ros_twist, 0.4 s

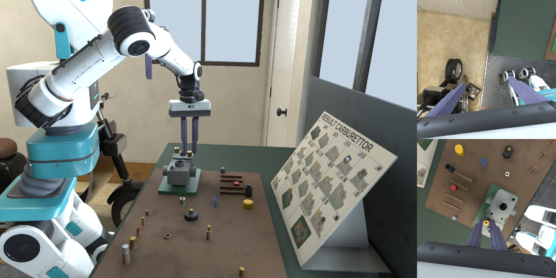R 447 -118 121, 0 0 -100, -100 -4 0, 20. L 336 414 318, 0 0 -100, 0 -100 0, 128. Base. Camera 293 -1062 455, 21 93 -29, 98 -22 2

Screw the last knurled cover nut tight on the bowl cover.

right_twist: {linear: {x: 0.000, y: 0.001, z: 0.000}, angular: {x: 0.00, y: 0.00, z: 2.08}}
right_gripper: {position: 0.020}
left_twist: {linear: {x: 0.000, y: 0.000, z: 0.000}, angular: {x: 0.00, y: 0.00, z: 0.00}}
left_gripper: {position: 0.128}
cmd_vel: {linear: {x: 0.000, y: 0.000}, angular: {z: 0.000}}
